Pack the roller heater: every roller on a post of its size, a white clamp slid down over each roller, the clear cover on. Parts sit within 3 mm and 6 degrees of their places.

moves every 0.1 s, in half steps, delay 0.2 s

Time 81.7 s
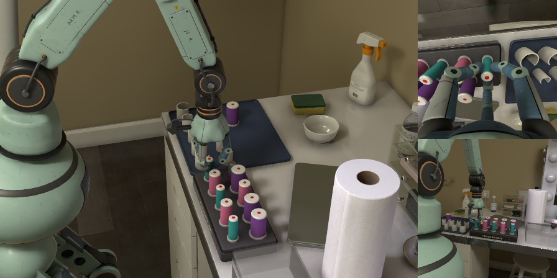C536 R499761577500600500536500593015t500484646i513507646m487508647e459621574

R500498500t500503499i497498499m503498499
R500496500t500499500i501501500m499501500
R500492500
R500480500t500497499i502501499m498501499
R501462502t500496500i503502500m497502500
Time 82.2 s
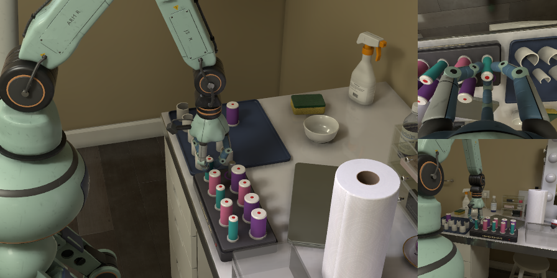C536 R499760577500600500536500593017t500483647i514508647m485509647e459621574

R504436514t500486500i513507500m487507500
R508420533t500488500i511507500m489506500
R515442571i508505500
R525472607
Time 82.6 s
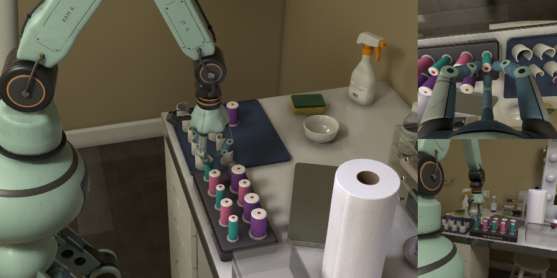C536 R500752578500600500536500593028t500477647i519510647m481511647e452616574

R530492622
R530498627
R528500626
R528502626
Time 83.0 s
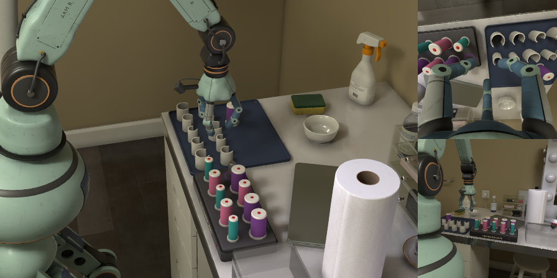C536 R504743598500600499536501593046t500469646i526515646m473516647e449615581

R528506623
R529512625
R529524621
R526536613
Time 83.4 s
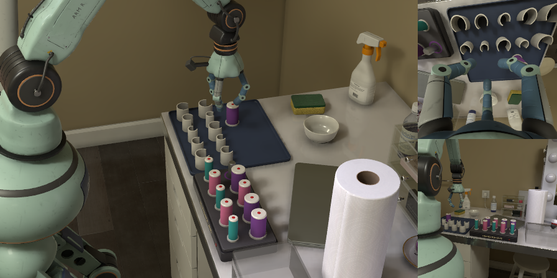C536 R510744626500600499536501593046t500469646i526515646m473516647e455622593

R519550585
R512556551
R506540522
R503518505
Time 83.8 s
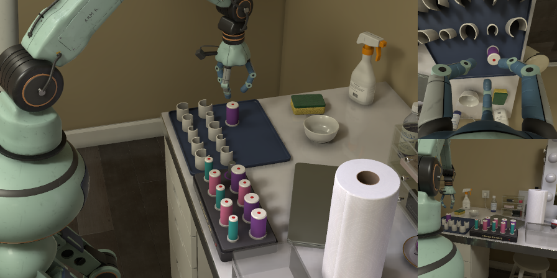C536 R515751649500600499536501593046t500469646i526515646m473516647e461635607

hold
R499502498
hold
R500500500
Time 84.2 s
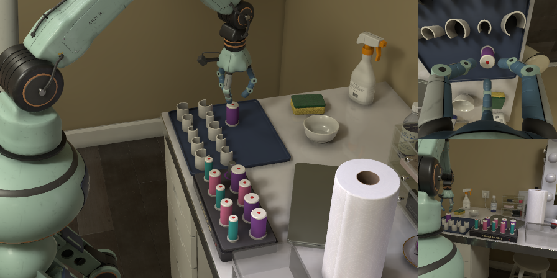C536 R516756652500600500536500593046t500469646i526515646m473516647e463639609

hold
hold
R500516500
R500534500
R500546500
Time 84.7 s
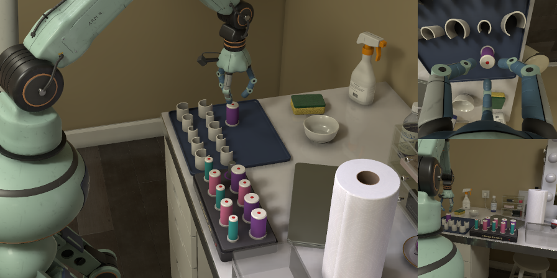C536 R516757652500600500536500593046t500469646i526515646m473516647e463639609

R500550500t500504500i496498500m504497500
R500538500
R500522500t500504500i496498500m505497500
Rt500504500i496497500m505498500
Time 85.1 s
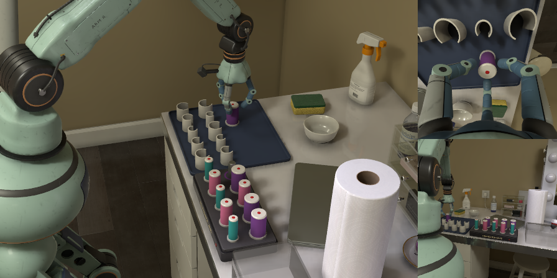C536 R516766652500600500536500593042t500471646i525515646m475514647e466644611

R500502500t500504500i496498500m505498500
Rt500504500i496498500m505497500
Rt500501501i499500500m501499500
Rt500503499i495497498m505497498
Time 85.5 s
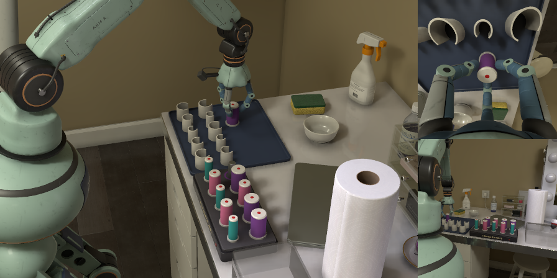C536 R516768652500600500536500593032t500475646i521512647m480512647e467646612

Rt500507497i489494495m510494495
R500498500t500511495i486492493m514492492
R500482500t500510496m514492493
R500460496
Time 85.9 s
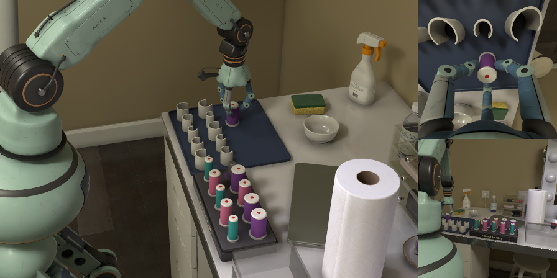C536 R516768652500600500536500593030t500476646i520511646m481511647e467646612

R499432475m512492494
R498410450
R497418418
R497440392
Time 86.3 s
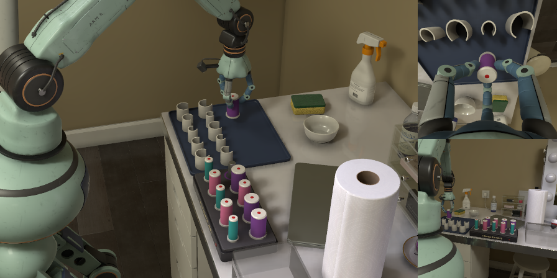C536 R516757648500600500536500593029t500477646i520511646m481511646e464640609

R497462376
R495478369
R494488368
R496494367
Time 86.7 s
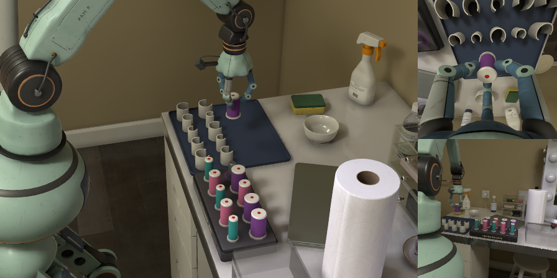C536 R515745625500600500536499593029t500477646i520511646m481511646e458626595

R495498369
R495500372
R496502390
R497506418
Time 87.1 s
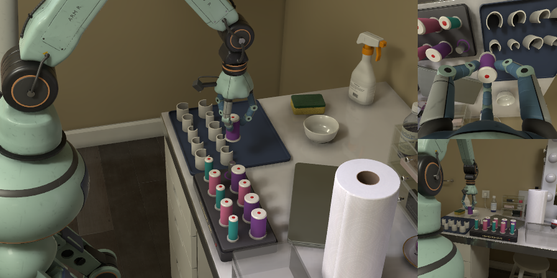C536 R514744596500600500536499593029t500477646i520511646m481511646e455620582

R499508452
R501506483
hold
hold
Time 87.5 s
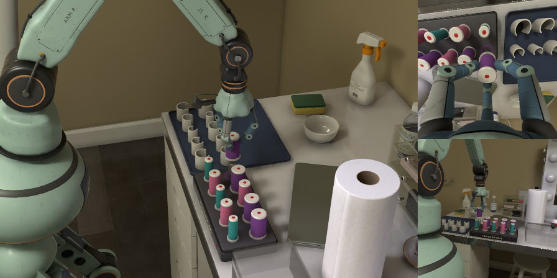C536 R514745580500600500536500593029t500477646i520511646m481511646e455618574

R500500500
hold
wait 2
R498508501
R498518501
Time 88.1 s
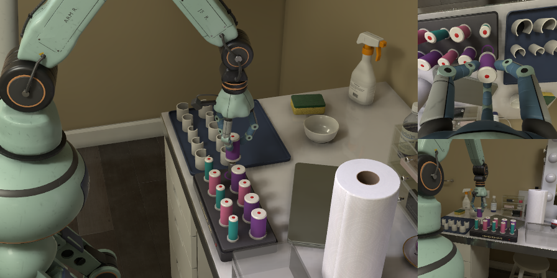C536 R514746580500600500536500593029t500477646i520511646m481511646e456618574

R500526500
R500532500
R500540500
R501544502
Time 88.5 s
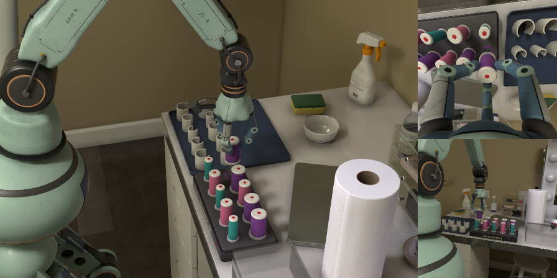C536 R514749581500600500536500593029t500477646i520511646m481511646e458620575

R501540502
R501532502
R500520500
R500510500
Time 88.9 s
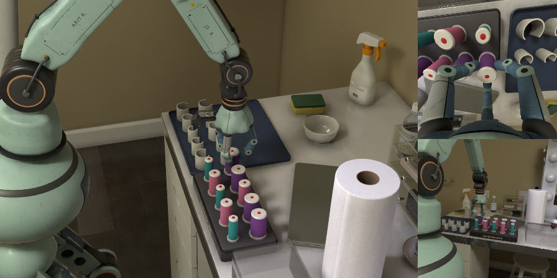C536 R514758581500600500536500593029t500477646i520511646m481511646e463625575

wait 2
Rt500505498i493497498m506496498
R500500500t500501500i499500500m501500500
R500498500t500498500i502501500m498501500
R500494500t500496500i503502500m497502500
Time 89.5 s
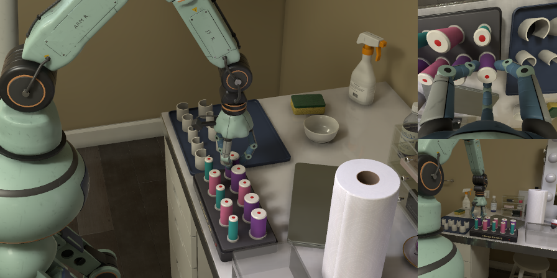C536 R514761581500600500536500593030t500476646i520511646m481511646e465626576

R500482500t500494500i505503500m494503500
R498466501t500495500i505503500m494503500
R492446510500502500500
R483434527501508502500m498501500
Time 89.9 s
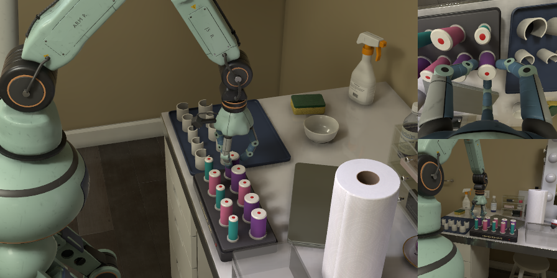C536 R514758581500600500536500593039t500471646i524513646m477513647e463625575

R464450557500526500500
R446478584500544500500
R437498597500554500500
R439510596500556500500
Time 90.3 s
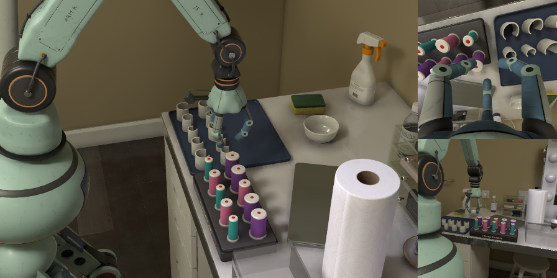C536 R508747590501600500548500588045t500469646i527515646m474515647e454618577

R442532589501556502500
R450552580503556501500
R466562551503546501500
R483560527501534502500
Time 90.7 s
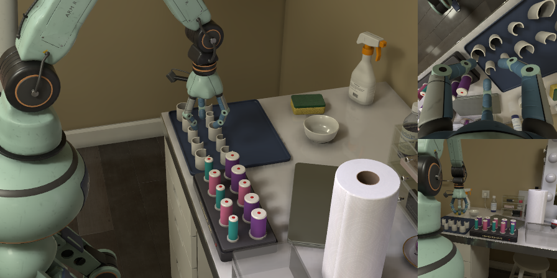C536 R495751610500600499580500561045t500469646i527515646m474515647e450617586

R494540509500520500500
R498518501502510499500
R500504500
hold
